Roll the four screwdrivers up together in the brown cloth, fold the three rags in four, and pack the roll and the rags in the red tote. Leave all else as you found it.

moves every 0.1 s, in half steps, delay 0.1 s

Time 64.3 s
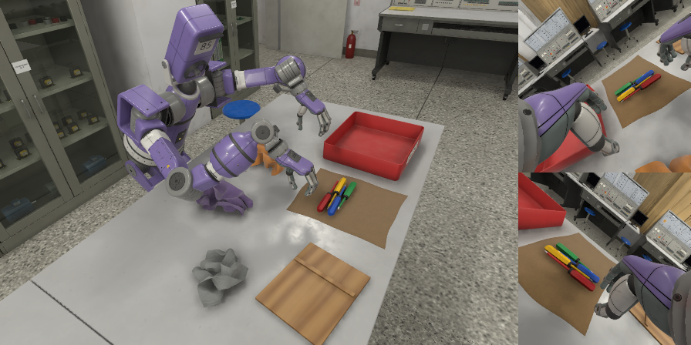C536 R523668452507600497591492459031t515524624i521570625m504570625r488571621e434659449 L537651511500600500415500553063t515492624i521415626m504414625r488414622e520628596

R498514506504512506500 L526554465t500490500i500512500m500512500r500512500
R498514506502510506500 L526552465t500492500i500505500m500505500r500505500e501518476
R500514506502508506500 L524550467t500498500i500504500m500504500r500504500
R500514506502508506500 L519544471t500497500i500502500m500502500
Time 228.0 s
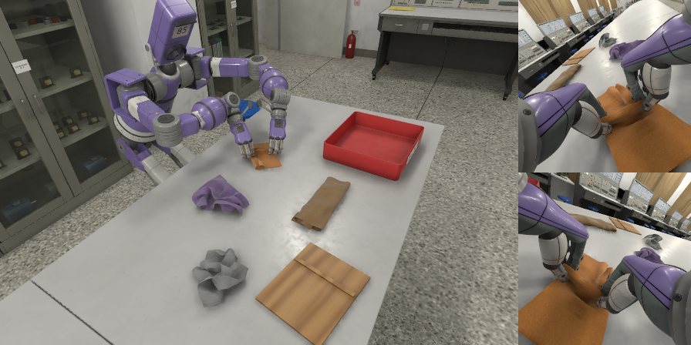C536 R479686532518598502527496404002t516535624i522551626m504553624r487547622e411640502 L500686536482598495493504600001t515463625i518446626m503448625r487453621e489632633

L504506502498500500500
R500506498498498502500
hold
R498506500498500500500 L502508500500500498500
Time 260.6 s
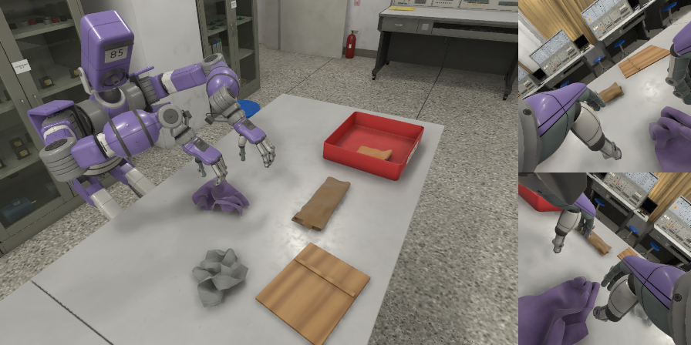C536 R451657456495600506594506466042t515519624i521575625m504575625r487576621e363621428 L487658475509599492417512554086t515504625i521402625m504402626r488403622e448611567

R462528504509478518500 L511530440500496496500e487514433
R468534506505478514500 L507536446
R476540509504480506500 L500540452
R481544511502482502500e486516491 L496542458500500498500
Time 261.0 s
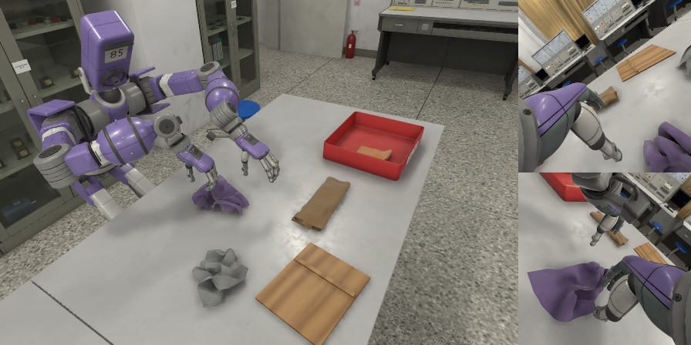C536 R442664457481598510597520484042t515519624i521575625m504575625r487576621e359625425 L489665462511599493415513552088t515505625i521401625m504401625r488401622e446616551

R483546511500482500500 L494542460
R483546511500484500500 L496544464
R484544507500488500500 L497542474
R486536501 L499536486
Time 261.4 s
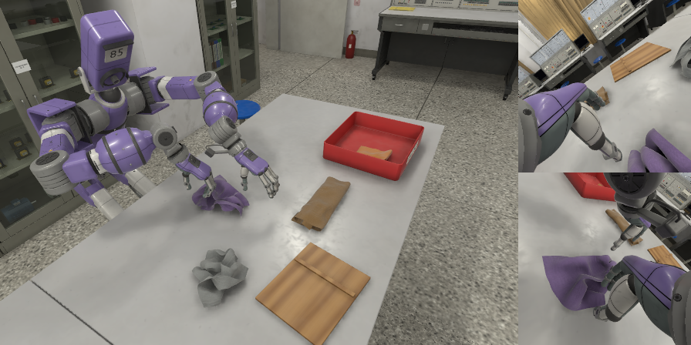C536 R438673459480598508598521496042t515519624i521575625m504575625r487576621e356630424 L488674454512599493415514552088t515505625i521401625m504401625r488401622e443622543

R484534497 L498532496
R486532495 L498532500
R488528495 L500526500
R488522497 L500520500
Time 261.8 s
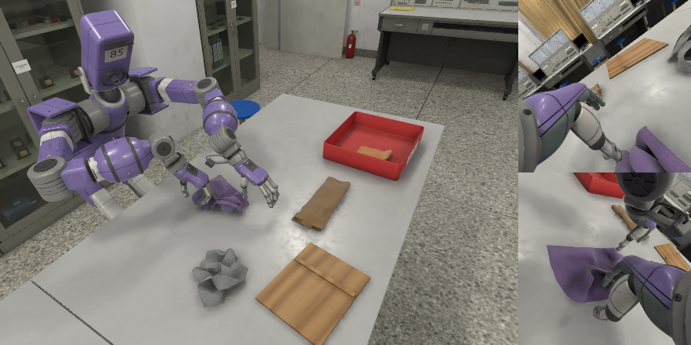C536 R435680459480598507598521497042t515519624i521575625m504575625r487576621e353633422 L488681453512599493416514552088t515505625i521401625m504401625r488401622e443626542

R488518497 L500516500
R488516495 L498514502
R490516496 L498514502e500500498
R492516498 L500512500
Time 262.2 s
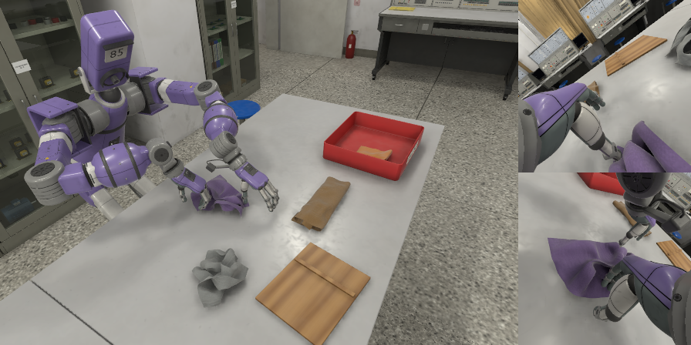C536 R433684458480598507598520497042t515519624i521575625m504575625r487576621e351635421 L488684453512599493416514552088t515505625i521401625m504401625r488401622e443627542

R494512498
L500506500
hold
R500502500
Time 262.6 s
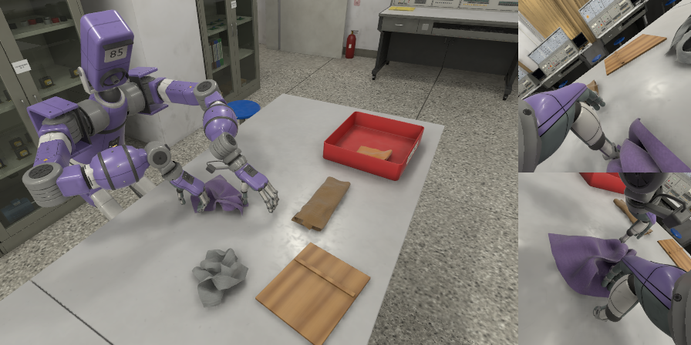C536 R432685458480598507598520497041t515519624i521575625m504575625r487576621e350635421 L488685453512599493416514552088t515505625i521401625m504401625r488401622e443627541

R498502500
R492502504500504502500m500501501 L506506508t501501499
R484502507500508502500 L511506517
R475502511500510500500 L517506525
R471502511500512500500 L521504527t498500500
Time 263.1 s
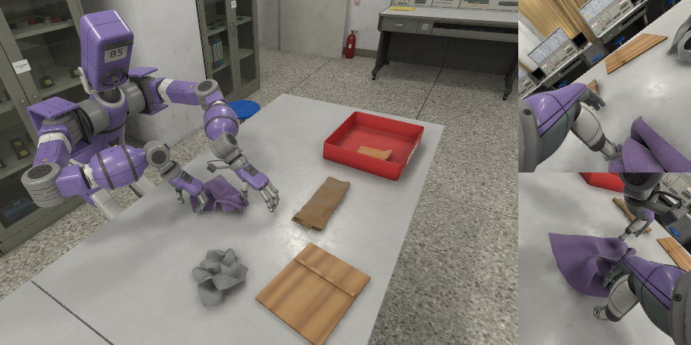C536 R430685459480598508598521494041t515519624i521575625m504575625r487576621e348635421 L489685455511599493415514552089t517505624i521401625m504401625r488401622e444627544

R469502510500514502500e480494493 L523504529
R469502512502516502500e484492495 L523504529
R469502512502516500500 L520504531
R469502512500516500500 L522504531t497499501
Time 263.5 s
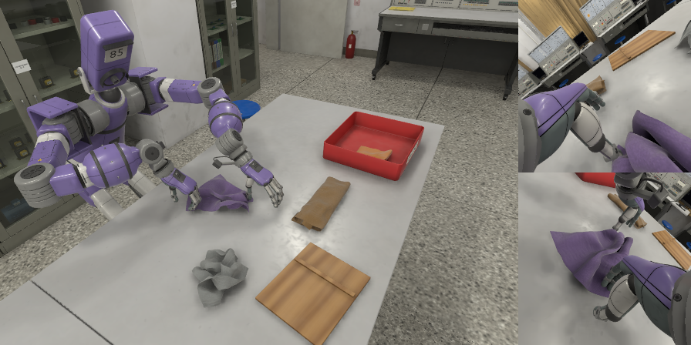C536 R425685461481598510597520486041t515519624i521575625m504575625r487576621e346634420 L492685460511599493415514552090t516506624i521401625m504401625r488401622e446627548

R469504512500514502500 L520504531
R469502512500514502500 L521504529e509498524
R467502512500514502500 L522506531t498498500e507492524
R467502514500514502500 L522506531t498497500e507494524
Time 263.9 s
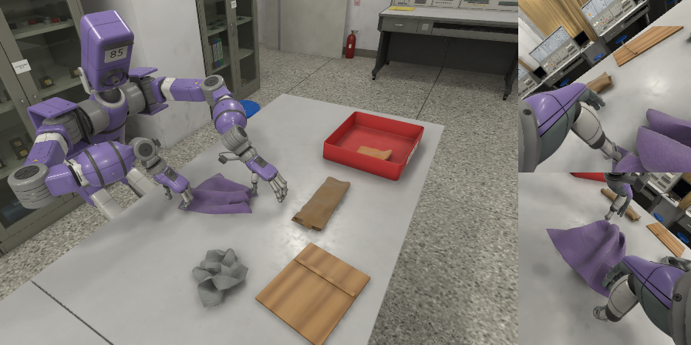C536 R418685463482598512595520475041t515519624i521575625m504575625r487576621e342634419 L496685466512599493415514551090t515506625i521401625m504401625r488401622e448626553

R469502512502516502500m501502501 L522506531e507500526
R469504512502516500500 L521506529
R473504511500512500500 L519506527
R478504509500510502500m500501501 L517506523t499499500
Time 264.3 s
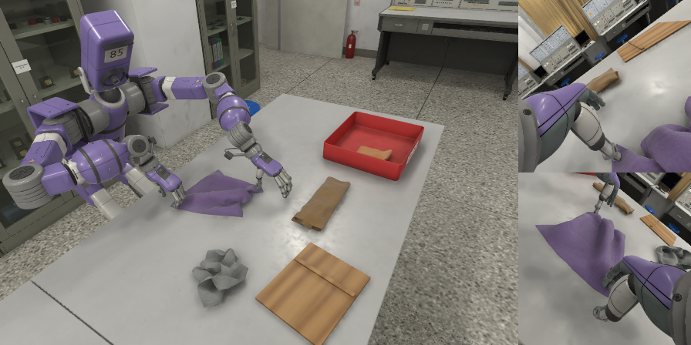C536 R411685466484598514591520464042t515519624i521575625m505575625r487576621e339634418 L501685472511599493415514552088t515504625i521401625m504401625r488401622e450625559

R488502505 L511506515
Rm499501501
hold
R500504500
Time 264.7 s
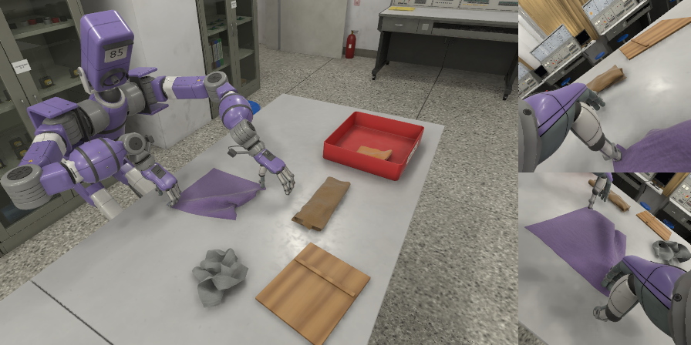C536 R409685467484598514590520461042t515519624i521575625m504575626r487576621e339634418 L502685475511599493415514552088t515504624i521401625m504401625r488401622e450626560

hold
Lt499500500
R500498498
R502488498
R508474496
R514456497m500500499
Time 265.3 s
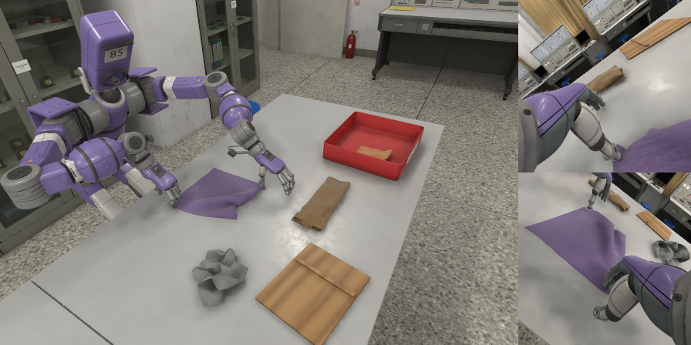C536 R410683467484598514590521461042t515519624i521575625m504576626r487576621e339633418 L502685474511599493415514552088t515505624i521401625m504401625r488401622e450626560

R528454491m500499499
R553466483500502500500e532478508
R575482476
R590490470
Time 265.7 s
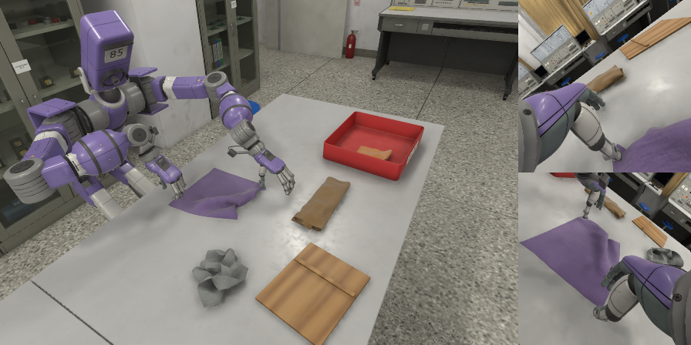C536 R417676464484598515589521461042t515519624i521575625m504575625r487576621e343630419 L502685475512599493415514552088t515505624i521401625m504401625r488401622e450626560

R594494469500502500500 Lt499500500
R596494469
R596494469500502498500e561494527
R598494467e563494531 Lt499500500
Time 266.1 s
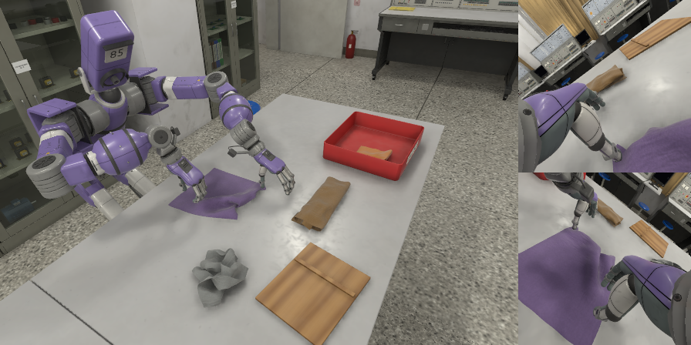C536 R436674458483597515589522460042t515519624i521575625m504575625r487576621e355629423 L502685475511599493415514552088t515505624i521401625m504401625r488401622e450626560

R594496467498502498500e562496535
R590498470e562498539
R577506476498502498500 Lt499501500
R551524485
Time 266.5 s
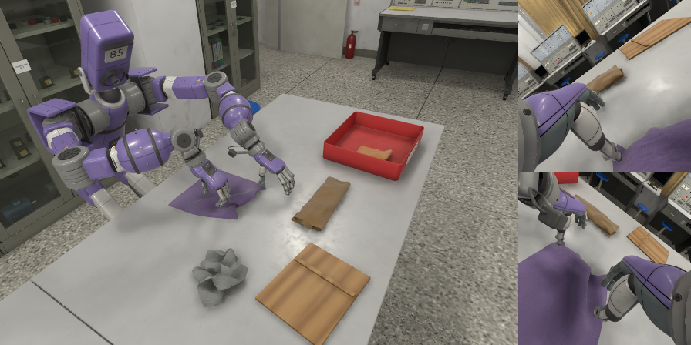C536 R455673452483597515589522459042t515519624i521575625m504575625r487576621e368628430 L503685474512599493415514552088t515505624i521401625m504401625r488401622e450626560

R528540491
R516544495
R508538498 Lt499500499
R504528498
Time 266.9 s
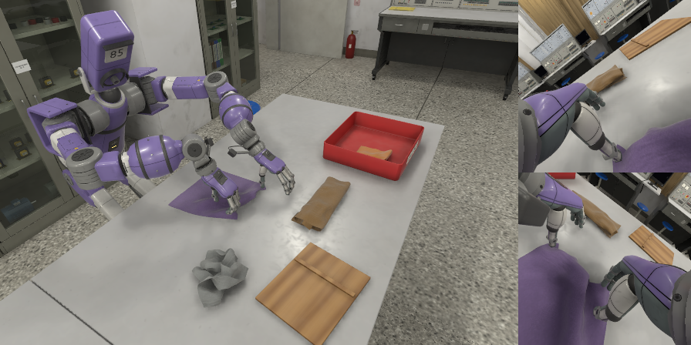C536 R461681450484598515588521458042t515519624i521575625m504575625r487576621e374632434 L503685475511599493415514552088t515505625i521401625m504401625r488401622e450626560

R502520500
R500518500
R500516500
hold
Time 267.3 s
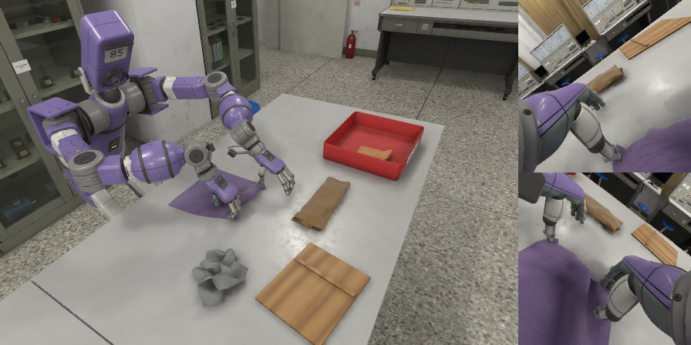C536 R461685450484598515589521458042t515519624i521575625m504575625r487576621e374634434 L503685475512599493415514552089t515505624i521401625m504401625r488401622e450626560

Lt500500501
hold
hold
R498502492500504500500
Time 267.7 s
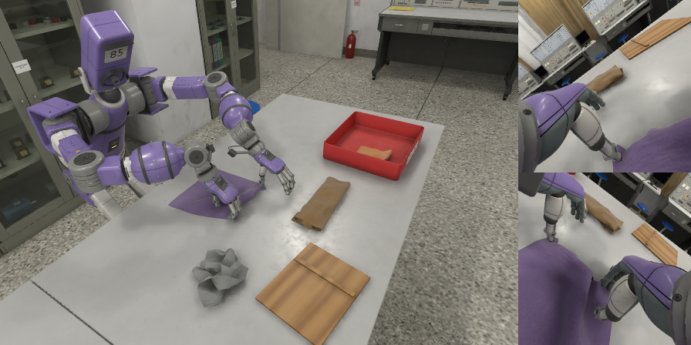C536 R461685450484598515589520458041t515519624i521575625m504575625r487576621e374635434 L503685475512599493415514552088t515505625i521401625m504401625r488401622e450626560

R495502482500506500500
R491502474500508500500
R491502472502508502500
R490502469502508502500m500501501
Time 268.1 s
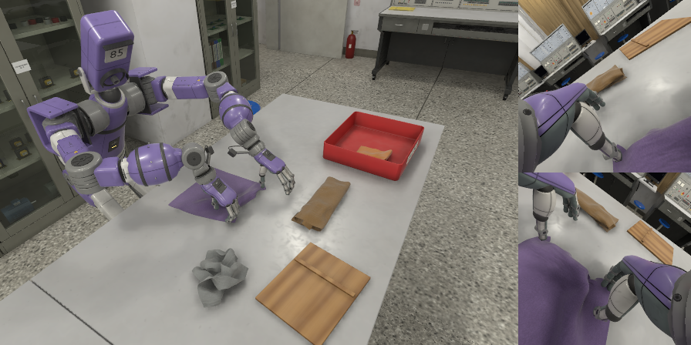C536 R460685446485598515587520455041t515519624i521575625m504575625r487576621e372635433 L503685475511599493415514552088t515505625i521401625m504401625r488401622e450626560

R490502469500508500500e487494489
R492502470500508500500
R492502470500508500500m500502501
R491502472500508500500
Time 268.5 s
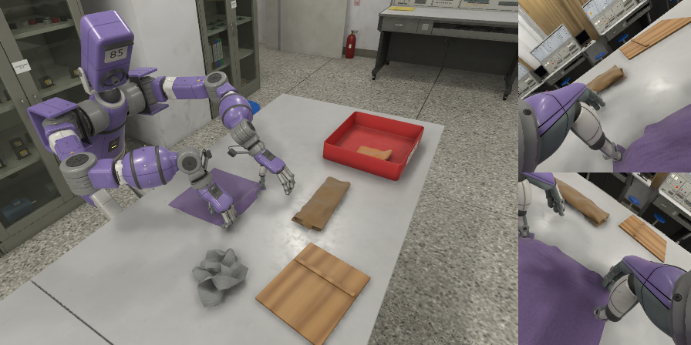C536 R458685440486598517584521450041t515519624i521575625m504574625r487576621e370634431 L503685475511599493415514552088t515505625i521401625m504401625r488401622e450626560

R493502476500508500500
R497502488m500503500
hold
Lt499501499
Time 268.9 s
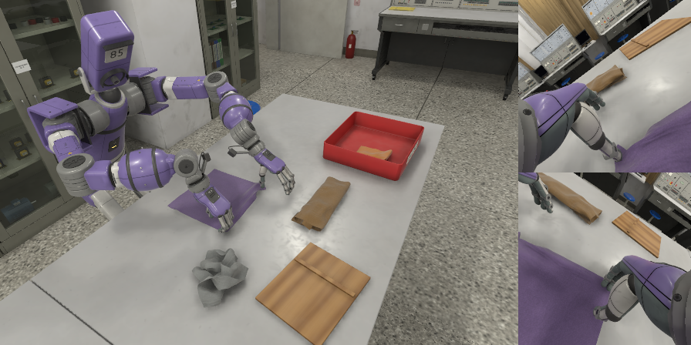C536 R457685437487598517582521446041t515519624i521575625m505575625r487576621e368634430 L503685475511599493415514552088t515505625i521401625m504401625r488401622e450626560

R500502498m499503501
Rt500497500i500503500m499506501r500503500 L500504500t500498500i500503500m500502500r500502500
R498494500498500500500t500491500i500510500m499513501r500508500 L500494500500500500500t500492500i500508500m500508500r500508500
R496484502496500498500i500511500m499514501 L498482502t500487500i500512500m500512500r500512500
R494472508492500496500i500507500m499512500 L492468506502500502500t500487500i500511500m500512500r500512500
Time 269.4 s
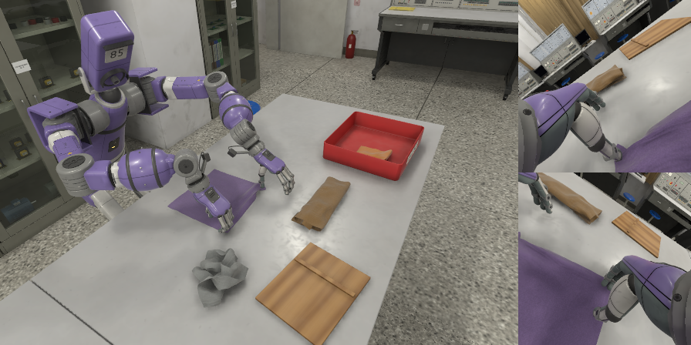C536 R457685436487598517582520446048t515516624i521579625m504579625r487579621e368634430 L502685475511599493415513552083t515503624i521405626m504404625r488404622e450626560

R487466513492498494500t500498500i500501500m500501499 L482462509t500496500i500502500m500501500r500506500
R477478517492498492500i500498500m501496499 L463474520504502504500t500488500i500507500m500503500r500506500
R471490519492498492500m501494500 L446488529504502506500t500499500i500501500m500501500r500502500e502472540
R467498520490498494500 L436498533504502508500t500490500i500506500m500505500
